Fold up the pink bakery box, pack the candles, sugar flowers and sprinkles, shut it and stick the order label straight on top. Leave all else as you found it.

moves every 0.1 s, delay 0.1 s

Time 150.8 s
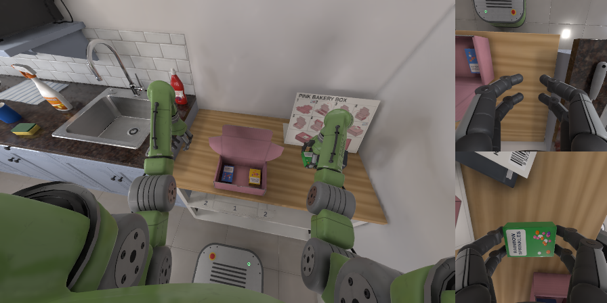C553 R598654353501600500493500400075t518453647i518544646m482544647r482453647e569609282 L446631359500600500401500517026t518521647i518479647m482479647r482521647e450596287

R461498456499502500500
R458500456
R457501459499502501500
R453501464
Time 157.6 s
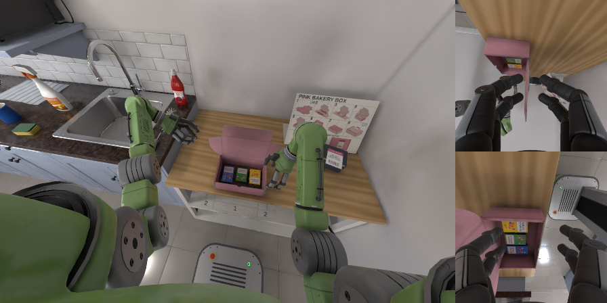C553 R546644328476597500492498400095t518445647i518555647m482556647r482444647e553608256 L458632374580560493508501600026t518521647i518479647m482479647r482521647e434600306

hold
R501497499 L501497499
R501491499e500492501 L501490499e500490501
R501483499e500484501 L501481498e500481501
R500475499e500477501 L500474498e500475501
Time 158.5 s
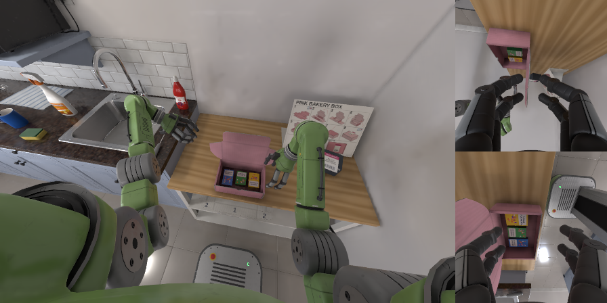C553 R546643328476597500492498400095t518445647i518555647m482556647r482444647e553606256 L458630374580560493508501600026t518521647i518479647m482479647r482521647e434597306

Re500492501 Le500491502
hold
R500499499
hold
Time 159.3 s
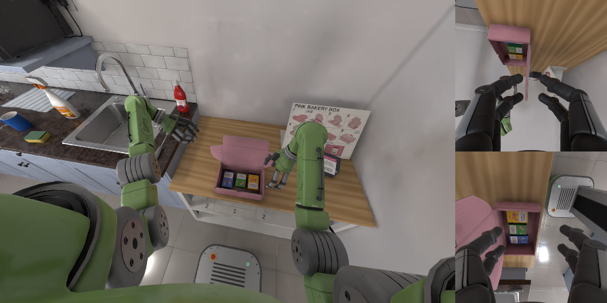C553 R546643328476597500492498400095t518445647i518555647m482556647r482444647e552608254 L458631374580560493508502600026t518521647i518479647m482479647r482521647e434598305

B464514475
B459515471
B463513475
B477508484
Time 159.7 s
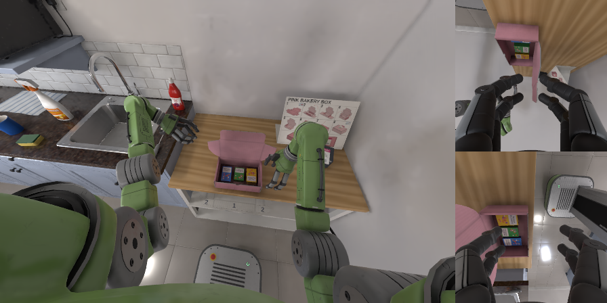C553 R546642328476597501492499400095t518445647i518555647m482556647r482444647e553608256 L459630374580560493508501600026t518521647i518479647m482479647r482521647e434599307

hold
R505505511499500501500
hold
hold
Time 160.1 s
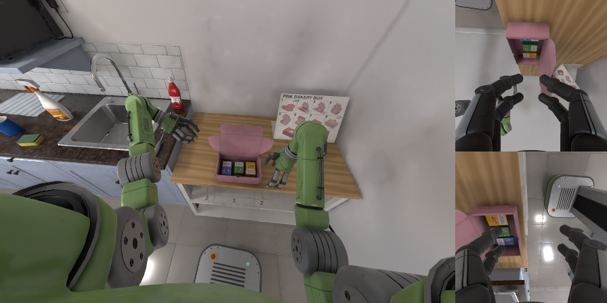C553 R546644329476597500492498400095t518445647i518555647m482556647r482444647e553608255 L459632375580560492508502600026t518521647i518479647m482479647r482521647e434599305

hold
hold
hold
hold
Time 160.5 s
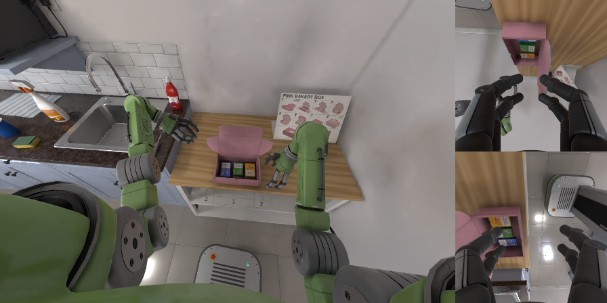C553 R546643328476597501492498400095t518445647i518555647m482556647r482444647e553608256 L458631374580560493508501600026t518521647i518479647m482479647r482521647e434599306

hold
hold
R516504518t500504500i500498500m500498500r500502500 L500519513
R529506533t500509500i500493500m500493500r500507500 L499536522
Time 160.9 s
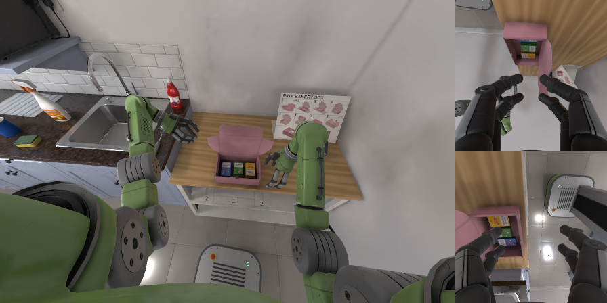C553 R546644329476597500492498400095t518445647i518555647m482556647r482444647e553608258 L458632375580560493508502600026t518521647i518479647m482479647r482521647e433600307

R538507542t500512500i500489500m500489500r500511500 L505545526
R540507543i500489500m500489500r500511500e519489542 L513542525e501508514
R542504542i500489500m500489500r500511500 L518534519
R541499541t500503500i500489500m500489500r500511500e521482542 L518524513e504499509
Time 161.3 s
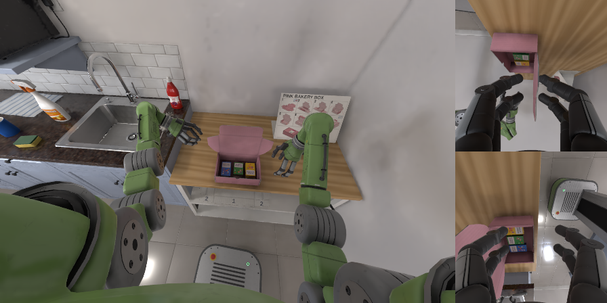C553 R562647347475597499492497400072t518456647i518545647m482545647r482455647e561604276 L462649385580559492508502600026t518521647i518479647m482479647r482521647e434603317

R531493544t500504500i500488500m500488500r500512500 L512512505
R518490547t500506500i500488500m500488500r500512500 L505504500500500501500
R505489546t500509500i500488500m500488500r500512500
R496491542t500512500i500488500m500488500r500512500
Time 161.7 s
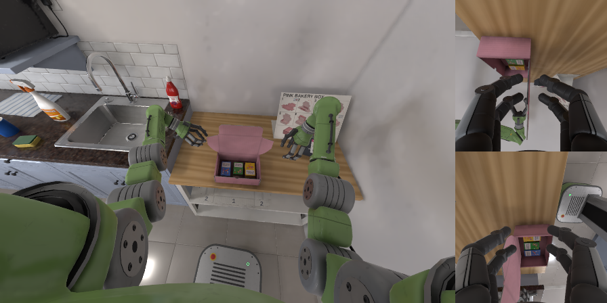C553 R572644366475597499492497400054t518462647i518531647m482532647r482469647e567594295 L465654388580560492509502600026t518521647i518479647m482479647r482521647e434602320

R492494534t500512500i500494500m500494500r500506500
R492495526t500509499
R496497513t500510497i500485495m500485495r500515495
Rt500503500i500498500m500497500r500503500
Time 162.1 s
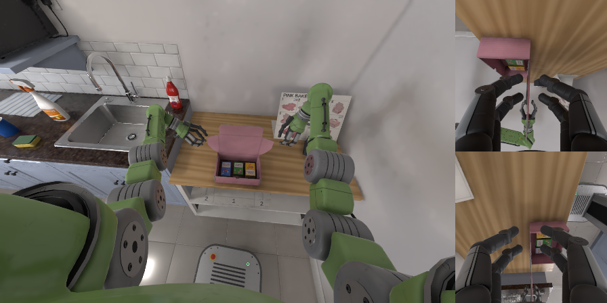C553 R570642379475597499492497400032t518475647i518523647m482523647r482477647e567588304 L465654388580560492508502600026t518521647i518479647m482479647r482521647e435602319

Rt500505499i500492498m500492498r500508498
Rt500516495i500481492m500481492r500519492 L501498497
Rt500501501i500504501m500504501r500496501
Rt500496502
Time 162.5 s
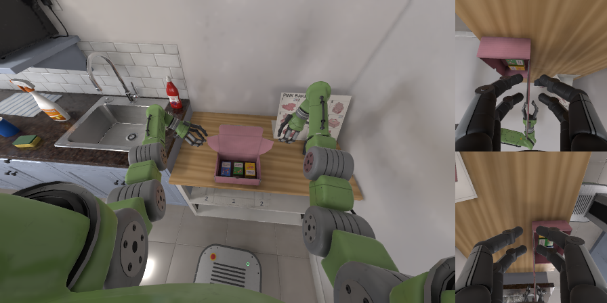C553 R570642380476597500492498400005t518487643i518508642m482508642r482492642e567588304 L465654388579560492508502600026t518521647i518479647m482479647r482521647e434602319

R499499498
R498499498 L500498496
hold
R500499497
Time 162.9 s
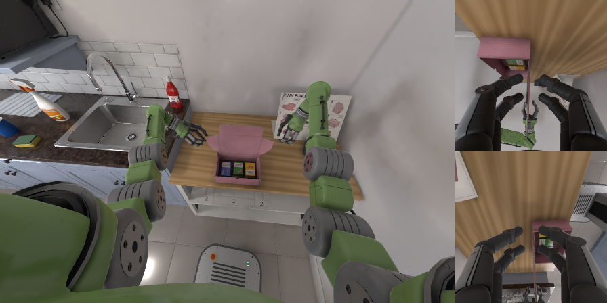C553 R569642380476597500492498400025t518479647i518521647m482520647r482480646e567588304 L465654388579560492509502600026t518521647i518479647m482479647r482521647e435602318

hold
hold
R494503494501503500500 L505502496501500500500e502499500
R488505490501505500500 L509505494
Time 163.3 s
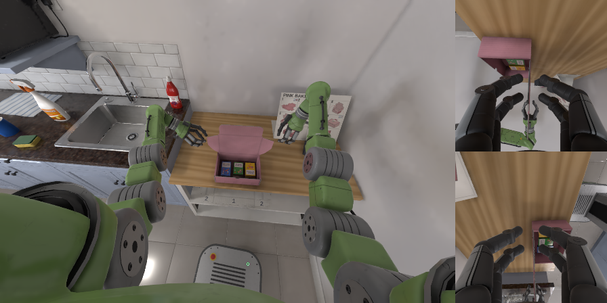C553 R569642380476597501491498400026t518479647i518521647m482521647r482479647e566589303 L465654388580560492508502600026t518521647i518479647m482479647r482521647e435602318

R483507491501504500500 L516510493501501500500
R480508496 L521514494
R478508501 L525517496
R478508503 L523516497
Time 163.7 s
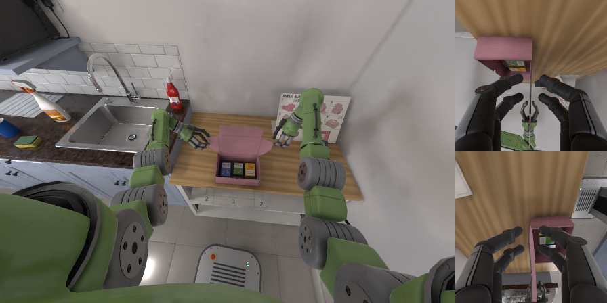C553 R561646378476597503487500401026t518479647i518521647m482521647r482479647e562595300 L472660386579560492509501600026t518521647i518479647m482479647r482521647e439608317

R479509502 L515510497
R480508501
R487504499
R495500498
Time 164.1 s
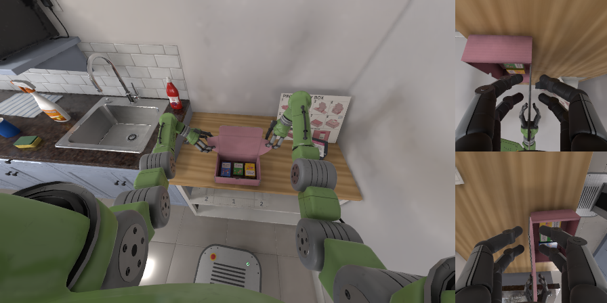C553 R552650379476597502487499401026t518479647i518521647m482521647r482479647e558596300 L477664385579560492509501600026t518521647i518479647m482479647r482521647e441609315

hold
hold
hold
hold
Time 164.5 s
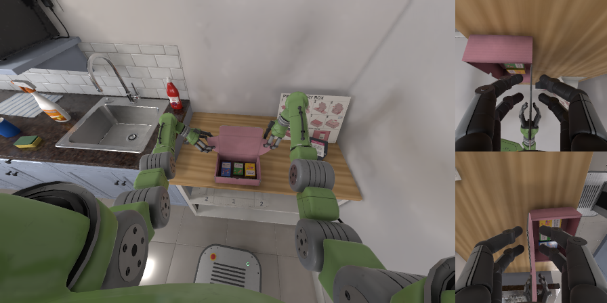C553 R552650379476597503487499401026t518479647i518521647m482521647r482479647e558596300 L477664386580560492509501600026t518521647i518479647m482479647r482521647e441609316

hold
R501499498
hold
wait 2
Rt500505500i500495500m500495500r500505500 Lt500495500i500505500m500505500r500495500
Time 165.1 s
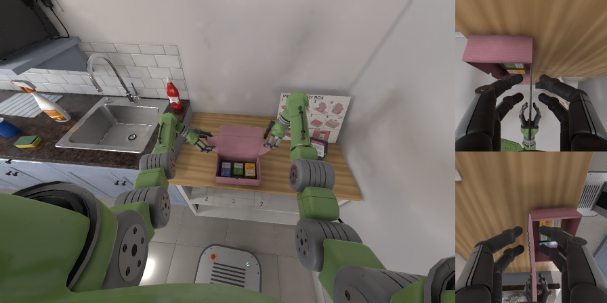C553 R552650379476597503487499401026t518479647i518521647m482521647r482479647e558597300 L477664386580560492509501600026t518521647i518479647m482479647r482521647e441609316

hold
Rt500505500i500495500m500495500r500505500 Lt500495500i500505500m500505500r500494500
Rt500505500i500495500m500495500r500505500 Lt500495500i500505500m500505500r500494500
Rt500505500i500495500m500495500r500505500 Lt500495500i500505500m500505500r500494500
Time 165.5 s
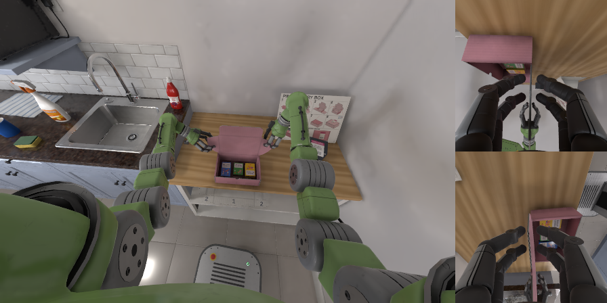C553 R552650379476597503487499401013t518486647i518515647m482515647r482486647e558597300 L477664386580560492509501600013t518514647i518485647m482485647r482514647e441609316

Rt500505500i500495500m500495500r500505500 Lt500495500i500505500m500505500r500494500
Rt500505500i500495500m500495500r500505500 Lt500495500i500505500m500505500r500494500
Rt500505500i500495500m500495500r500505500 Lt500495500i500505500m500505500r500494500
Rt500506500i500495500m500495500r500505500 Lt500495500i500505500m500505500r500494500
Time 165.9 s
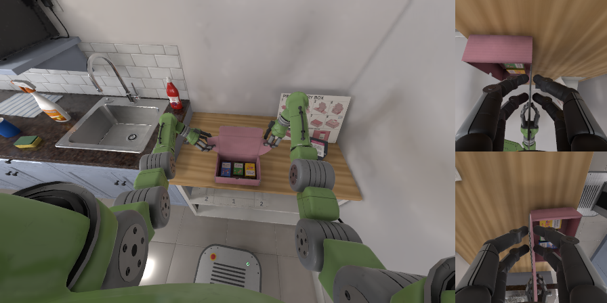C553 R552650379476597503487499401003t518491647i518510647m482510647r482490647e558597300 L477664386580560492509501600003t518509647i518490647m482490647r482508647e441609316

Rt500500499i500495500m500494500r500505500 Lt500495500i500506500m500506500
Rt500507496i500490495m500490495r500509495 Lt500494497i500510496m500510496r500490495
Rt500520488i500473483m500472482r500527483 Lt500481489i500528483m500528483r500472482
Rt500531480i500461469m500460468r500540468 Lt500471479i500541468m500541468r500458467
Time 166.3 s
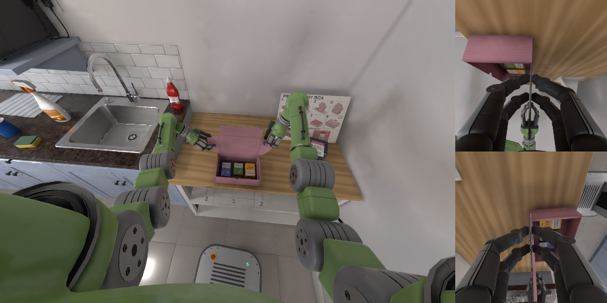C553 R552650379476597503487499401000t518492646i518506646m482507646r482493646e558597300 L477664386580560492509501600000t518506647i518493647m482492647r482506647e441609316

Rt500533477i500459466m500457465r500543465 Lt500468476i500543463m500544463r500456462
R501498497500503500500r500542466 L500498497501495500500t500469477i500543464m500543464r500457463
R501497496500508500500t500531478m500458466 L500498493501487500500t500470478i500543465r500457464
R500498493501515500500 L500499488500480500500
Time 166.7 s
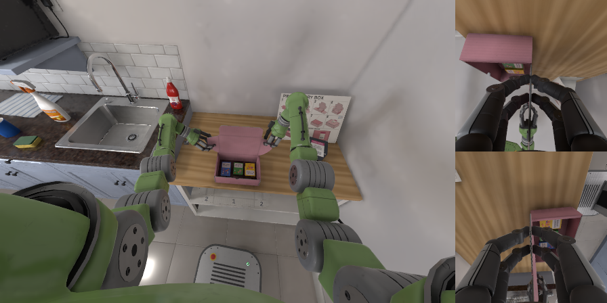C553 R552650378476597503482499402000t518494645i518506645m482506646r482494645e558597299 L477664385580560499501500600000t518505646i518493646m482493646r482505646e441615309

R499498490501522500500 L501499485500475500500
R497498489500527500500 L503499484500471500500
R496498490500530500500 L504498485500469500500
R495499491500532500500 L506499486500468500500
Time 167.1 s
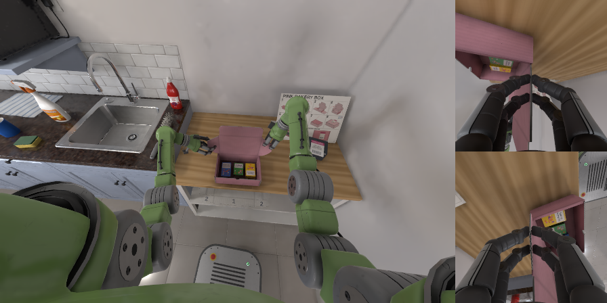C553 R551650376480597512448500415000t518494645i518506645m482506646r482495645e556602292 L478664381574561529463500593000t518505646i518493646m482493646r482505646e446629286

R494500491500532500500 L508500488500468500500
R493499492500531500500 L509500488500468500500
R491499493500531500500 L510499489500469500500
R491499494500531500500 L511499490501469500500
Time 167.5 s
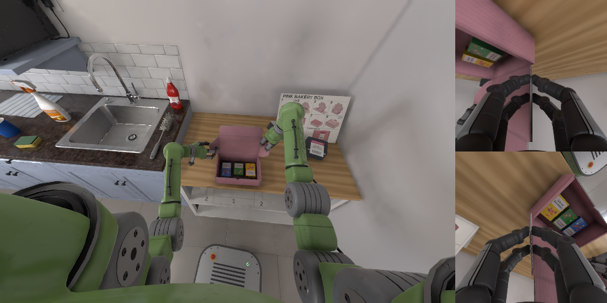C553 R549650373488597520416500446000t518494645i518506645m482506646r482494645e553605285 L480664377553562558426500567000t518505646i518493646m482493646r482505646e452635264

R490499495501532501500 L512500491501468500500
R490499496501531501500 L513500493501469500500
R490499497500530500500 L513499494500470500500
R491499499500528500500 L513499496500472500500
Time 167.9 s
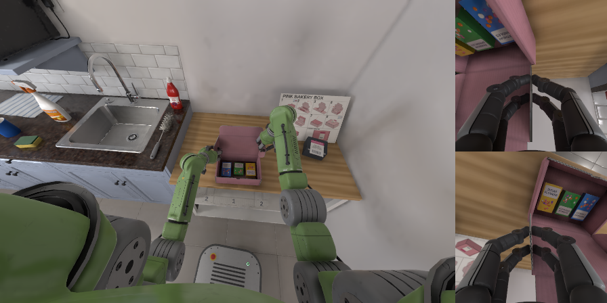C553 R545650372497597523401500488000t518494645i518506645m482506646r482494645e549605282 L484664375523561576404500529000t518505646i518493646m482493646r482505646e453636253

R492499500501526500500 L513499498501474500500
R493502494506520500500 L509502496506480499500
R495507482515510500500 L504507490515489498500
R497511473522502499500 L500511485523496498500
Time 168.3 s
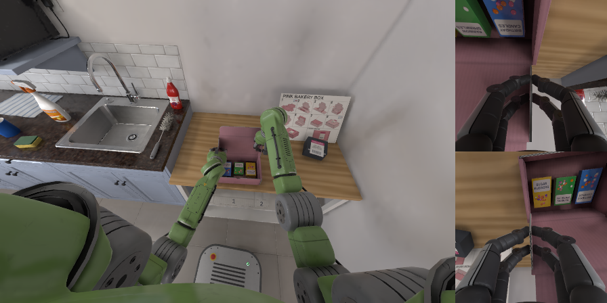C553 R542651369505595532401499516000t518494645i518506645m482506646r482495645e546609273 L487665373501553585400500501000t518505646i518493646m482493646r482505646e453637249

R498513469525500498500 L498512483526499498500
R498514472525500497500 L499513486525501498500
R499516477522499497500 L499515490522502498500
R500517483519498497500 L500515493519502499500
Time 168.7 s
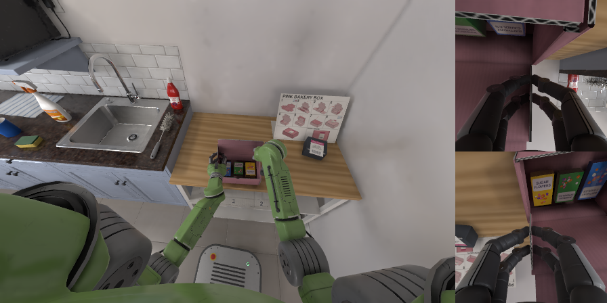C553 R541656361507578562401497515000t518494645i518506645m482506646r482494645e548623248 L487669369503521598400502502000t518505645i518494646m482493646r482505646e448642243

R500511490513498498500 L500511496512502500500
L500504498505501500500
hold
R499499499
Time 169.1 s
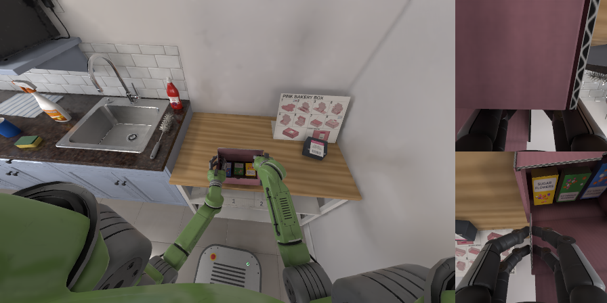C553 R542659358507571570401497513000t518494645i518506645m482506646r482494645e549626238 L487672367505511599400503504000t518505645i518493646m482493646r482505646e447644241

Rt500525485i500465476m500464474r500535475
Rt500510495i500485493m500484492r500515493
R500498499t500499500i500500501m500500501r500500501
Rt500499500i500501500m500501500r500499500
R499497498500500500500t500499499i500502499m500502499r500499499
R498491492498500500500t500499499i500502499m500502499r500499499
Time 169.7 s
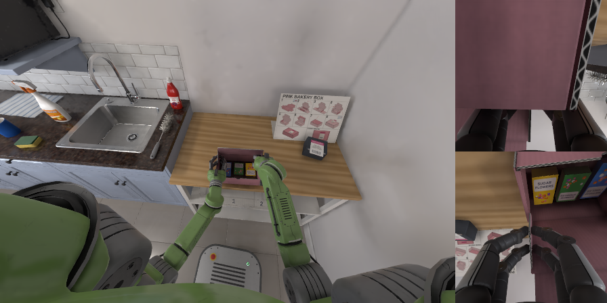C553 R542659358507571570401497513001t518490646i518507646m482508647r482491647e549626238 L487672368505511599400502504000t518505645i518493646m482493646r482505646e447644241

R498483485495500501500t500496499i500506500m500506499r500496499
R498480481493500501500t500489500i500512501m500512501r500488500
R499481481493500501500t500482500i500517501m500516501r500480499
R507487486495500500500t500479500i500519501m500519501r500479500
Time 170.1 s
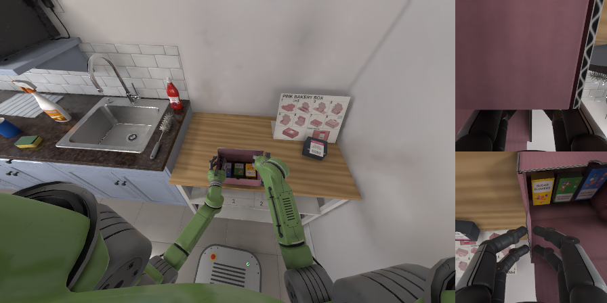C553 R541652351506576564401497513023t518479646i518518646m482518646r482481646e550623237 L487672368505511599400502504000t518505645i518493646m482493646r482505646e447644241

R518495493t500482500i500520500m500519500r500481500
R533498500499500500500t500491501i500514500r500489501
R542497505499499500500
R534489510496490497500e502498520
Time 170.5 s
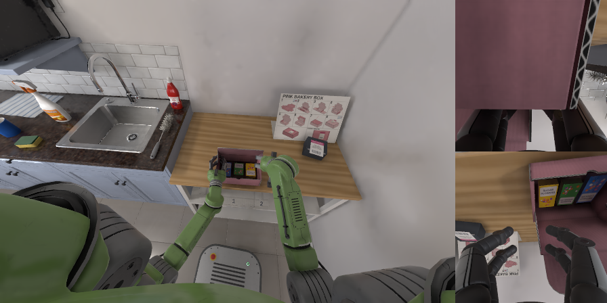C553 R551650350506578563401497513057t518462647i518535646m482536647r482464646e550622237 L487672368504511599400502504000t518505645i518493646m482493646r482505646e447644241

R517482513493480493500e504493532
R503475516491474491500
R497473516489473491500
R493473516489472491500
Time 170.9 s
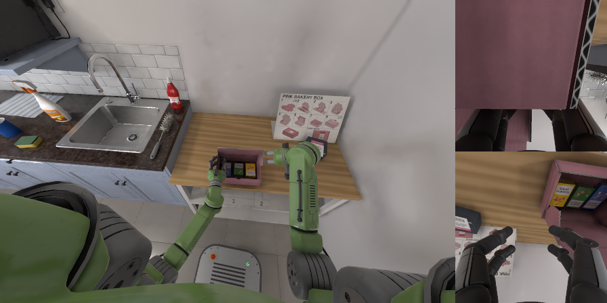C553 R556643356497584555402507484058t518463647i518537646m482537647r482463647e552617252 L487672368504511599400502504000t518505645i518493646m482493646r482505646e447644241

R491475516490472491500
R485479515490472491500
R479483514489472491500
R471488513489472491500
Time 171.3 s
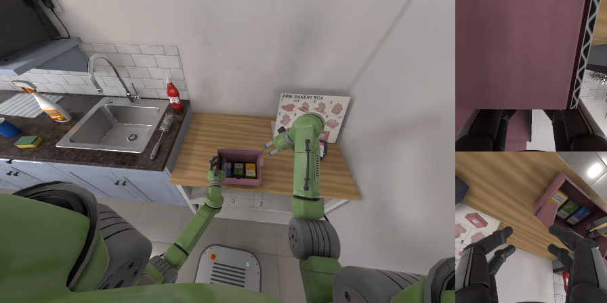C553 R551634362489592538418513445059t518463647i518537646m482537646r482463647e552606270 L487672368504511599400502504000t518505645i518493646m482493646r482505646e447644241

R465493513490473491500
R460495512490473491500
R456497512490472492500
R452500513490473493500i500509502 L503500499t500471480m500540467
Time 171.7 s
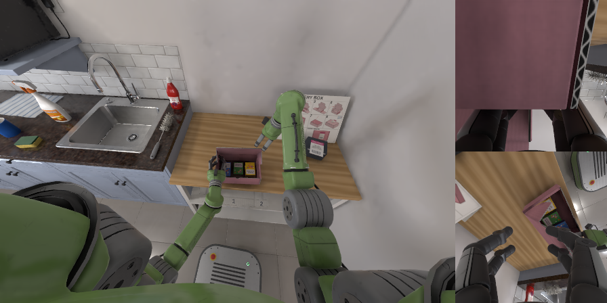C553 R538630367491598518449511415050t518463647i518529644m482537646r482463647e546595285 L486672368503511599400503503000t518505645i518493646m482496645r482508647e447644241

R450503513491474493500i500512503 Lt500470479m500538467r500452462
R450506511492477494500i500513503
R459504508494481494500i500503501 Li500542466m500541465r500458467
R465505501497489497500i500499500
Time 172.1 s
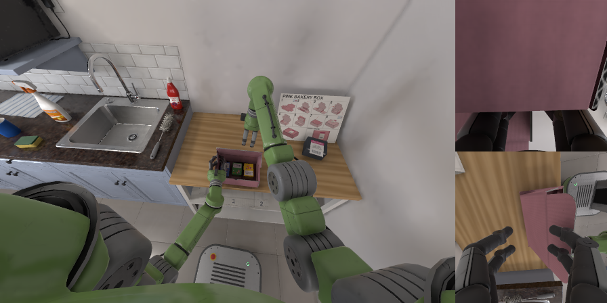C553 R520631371498600501485501401062t518462647i518540647m482537646r482463647e536586297 L487672367504511599400503503000t518505645i518493646m482494645r482506646e447644241

R472507496i500497499
R483506496501500500500
hold
R500500499
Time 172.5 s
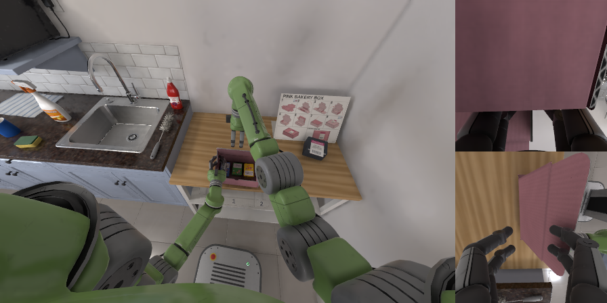C553 R510634370500600500492500400059t518462647i518538647m482537646r482463647e531586298 L487672368504511599400502504000t518505645i518493646m482495645r482506646e447644241

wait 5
Lt500469478i500542467m500542464r500458468
hold
hold
hold
hold
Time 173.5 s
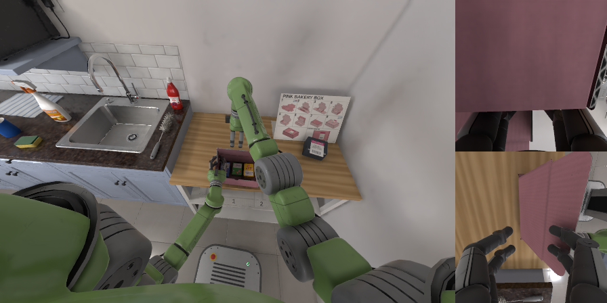C553 R510634370500600500491500400059t518462647i518538647m482537646r482463647e531586298 L487672367504511599400502504000t518505645i518493646m482495645r482507646e447644241

hold
R500502490499500500500
R499505482
R499509480498500500500
R499511483497500500500m500502500
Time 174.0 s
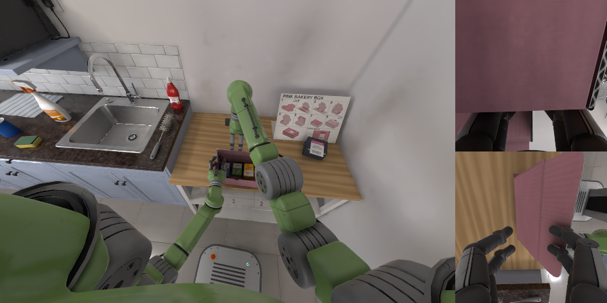C553 R509636365500600499491499400059t518462647i518537646m482536646r482463647e532589294 L487672367504511599400502504000t518505645i518493646m482495645r482507646e447644241

R499515486496500500500m500504501
R500519488496500501500i500502501m500506501
R500521490496500501500i500503501m500509502
R500523492497500500500i500504502m500511502 Lt500469477i500541467r500459469
